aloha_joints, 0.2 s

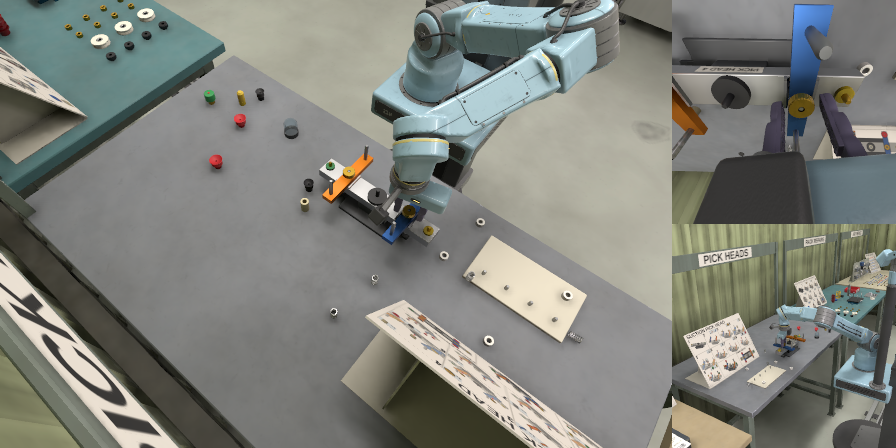R joints -69 58 -80 100 32 90 116, 525 205 90, 0 -2 -100, -23 97 -2, 36. Torso joints 481. Base. Camera 950 380 775, -40 -31 -86, -63 77 1
[-1.201, 1.015, -1.392, 1.749, 0.560, 1.572, 2.020, 0.50, 0.481, 0.000, 0.000, 0.000]

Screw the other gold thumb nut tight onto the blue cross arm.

[-1.162, 0.931, -1.275, 1.720, 0.512, 1.470, 1.664, 0.50, 0.481, 0.000, 0.000, 0.000]
